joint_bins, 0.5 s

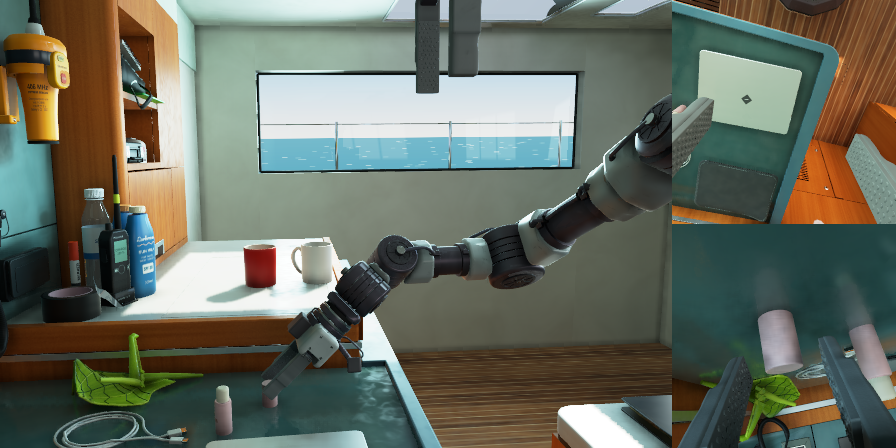R joints 23 51 -21 87 -40 -30 68, 633 -410 870, 72 6 -69, -8 100 0, 51. L joints 161 -10 -137 81 -26 76 -163, 444 -52 1323, 0 0 -100, 0 100 0, 104. Torso joints 767. Camera 579 430 1248, -8 -99 -13, -100 8 -1

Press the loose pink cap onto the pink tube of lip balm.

131 126 127 123 128 131 124 26 128 128 128 128 128 128 128 255 128
